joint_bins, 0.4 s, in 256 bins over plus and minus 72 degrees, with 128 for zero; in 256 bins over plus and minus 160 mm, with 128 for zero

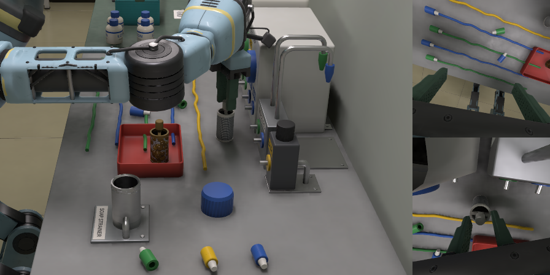R joints 125 18 -84 78 90 -96 45, 585 -76 94, 0 0 -100, 25 -97 0, 33. L joints 148 37 -79 109 -61 107 -101, 419 149 275, -1 1 -100, 0 -100 -1, 110. Torso joints 303. Camera 296 -1369 721, 17 86 -48, 98 -17 3

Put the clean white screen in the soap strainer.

127 128 128 128 127 129 128 0 128 128 128 128 128 128 128 255 128
